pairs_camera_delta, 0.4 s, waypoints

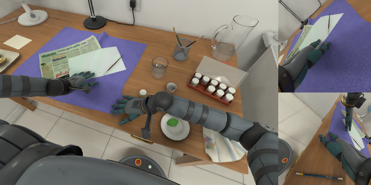R -18 112 562, 7 52 85, -93 -27 25, 49, tips 69 88 87, 35 146 93, 5 157 97, -23 148 93, -49 124 82. L -272 -3 644, -3 52 85, -8 85 -52, 49, tips 69 -88 87, 35 -146 93, 6 -158 97, -23 -148 93, -49 -124 82. Camera 1281, 0 -53 -85

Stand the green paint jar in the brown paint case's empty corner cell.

R: position x=+0 y=+3 z=+1 rotation rx=-0.5 ry=+0.6 rz=-0.6 grip=-3 thumb thumb_x=+0 thumb_y=+0 thumb_z=+0 index index_x=+0 index_y=-1 index_z=+1 middle middle_x=+2 middle_y=-5 middle_z=+6 ring ring_x=+0 ring_y=+0 ring_z=+0 little little_x=+0 little_y=+0 little_z=+0 | L: position x=-3 y=+4 z=+0 rotation rx=-1.4 ry=-0.6 rz=-0.9 grip=-3 thumb thumb_x=-1 thumb_y=+0 thumb_z=+0 index index_x=+0 index_y=+0 index_z=+0 middle middle_x=-7 middle_y=+6 middle_z=+7 ring ring_x=+0 ring_y=+0 ring_z=+0 little little_x=+0 little_y=+0 little_z=+0
